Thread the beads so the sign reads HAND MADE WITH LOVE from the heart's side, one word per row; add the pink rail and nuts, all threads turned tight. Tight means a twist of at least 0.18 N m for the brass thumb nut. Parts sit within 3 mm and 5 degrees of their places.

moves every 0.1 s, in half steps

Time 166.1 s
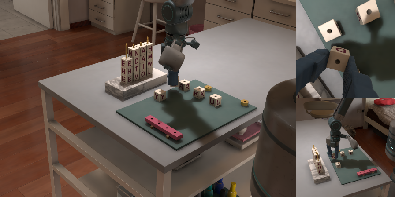C528 R525657572500600501500501400029e554517527

R478396504498490500500
R468400506498484500500
R454408510500476498500
R442420511500470498500
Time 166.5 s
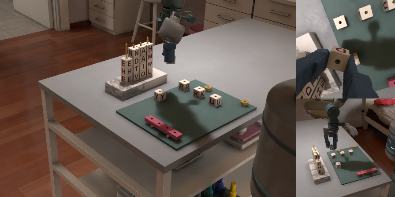C528 R519636573500600500511500401029e557506520

R428436513500462498505
R418450515500454500500
R406462517500448500500
R400468517500446500500
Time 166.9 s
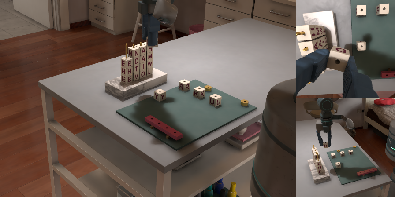C528 R504624576500600500541500409029e552508517

R406478517500450500500
R420486515500458500500
R444500511500470502500
R464508508502480502500
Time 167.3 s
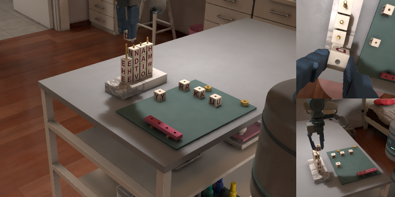C528 R488620578501600499567499425029e544516518

R482510504
hold
hold
hold
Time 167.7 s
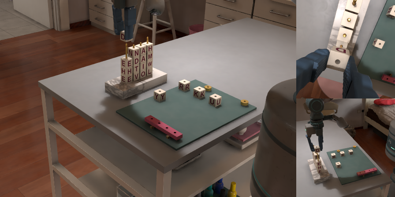C528 R486621578500600500570500428029e543518518

R496516502
R496530504
R496542504
R496546502
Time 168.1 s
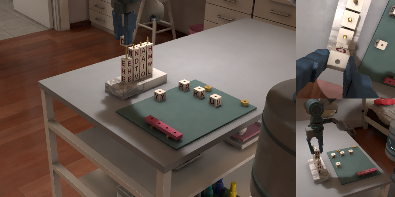C528 R486627579500600500570500428029e542520519

R498554500
R496560500
R498552502
R498536500
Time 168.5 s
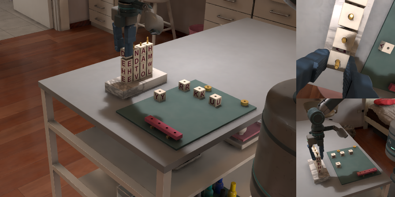C528 R486637579500600500570500428029e541525521

R498518500
hold
hold
R496506502500500498510
R496506502500500500507
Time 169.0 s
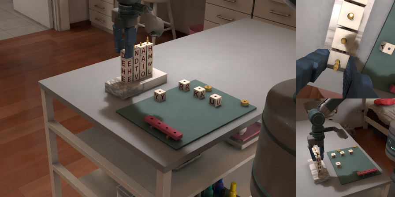C528 R486638578500600500570500428029e540526522

hold
hold
hold
hold
R498494498
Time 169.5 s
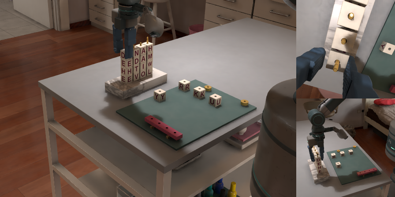C528 R486638579500600500570501428036e540526522

R500480498
R500458498
R498440500
R496440498498498498500
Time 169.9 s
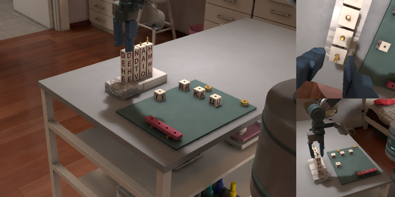C528 R487630578499600500570501428036e542521520

R498454494498494498500
R506474480498484496500
R516486464498474496497
R529502440496460494500
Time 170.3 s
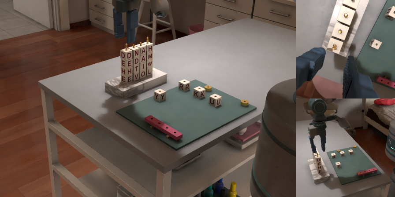C528 R488623574501600499577499436036e544515516

R537514422494448492500
R541526412494440490500
R541532410496438490500
R543536410496438488500
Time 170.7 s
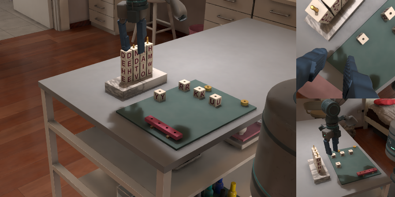C528 R497626557507600498596493471033e546506509

R543536410498438488500
R543538412498440488500
R543542410500440488500
R543548412500440488500
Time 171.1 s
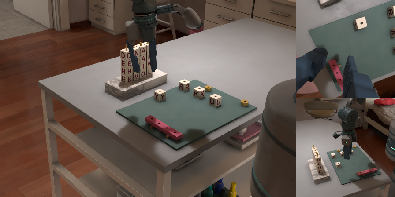C528 R507634539515599503598485515033e545501501

R541552412502440490500
R539558418502442490500
R535566422504446492500
R529572438502456492500
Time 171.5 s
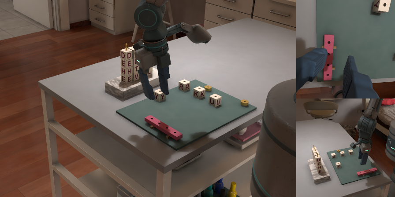C528 R516645522518598512582478553033e540501493

R520570454502468494500
R510556476500482498500
R502540488
R498522498500500500500
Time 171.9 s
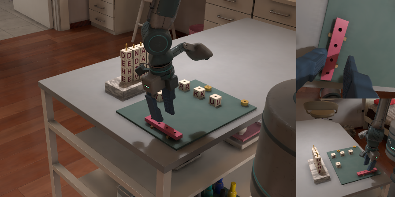C528 R519657515518597516572476565033e534506492

hold
hold
hold
hold
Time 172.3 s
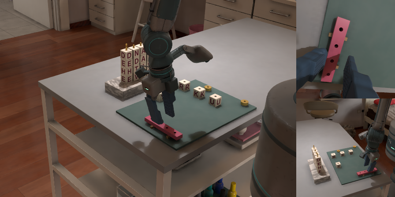C528 R519658515518597516573476564033e533507492

R494522504
R492542504
R492550502
R494542500500502500500
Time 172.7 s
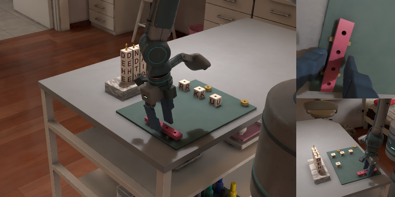C528 R518665515519597516573476564033e529513493

R494526498
R492510498
R492502498
hold
